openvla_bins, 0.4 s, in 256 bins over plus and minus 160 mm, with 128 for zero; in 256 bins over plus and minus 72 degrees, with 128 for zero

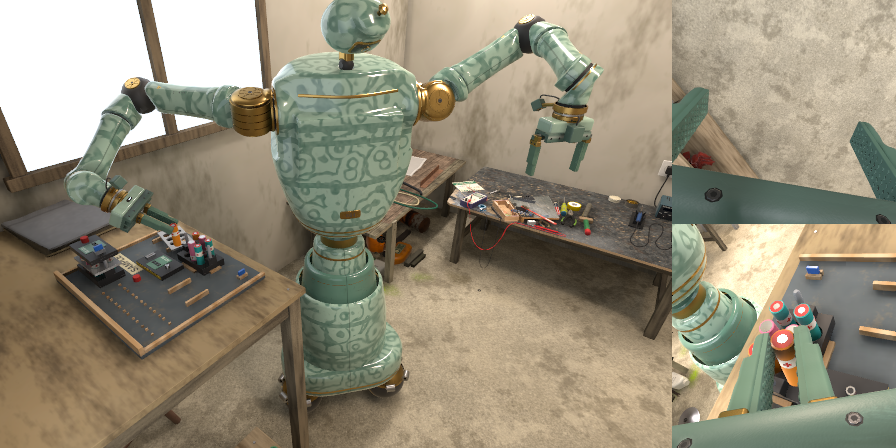R -407 4 993, 87 44 23, -12 64 -76, 17. L 524 -136 976, 0 86 50, 98 -11 17, 110. Base. Camera 629, 0 -86 -50

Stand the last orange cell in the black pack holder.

138 139 147 114 120 115 0 128 128 128 128 128 128 255 128 128 128
